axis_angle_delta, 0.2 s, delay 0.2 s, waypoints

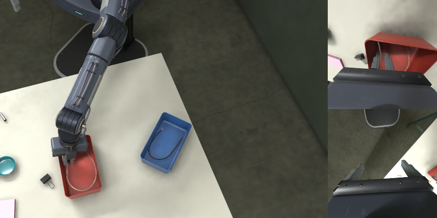R 431 -25 283, 0 0 -100, 0 100 0, 110. L 719 425 25, 29 1 -96, -71 67 -21, 13. Camera 924 818 1221, -42 -16 -89, -52 85 9

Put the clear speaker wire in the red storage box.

right position: 0.0 0.0 0.0; rotation: 0.70 -0.71 0.02 0.1
left position: -0.1 -0.1 1.3; rotation: 0.43 -0.42 -0.80 0.2
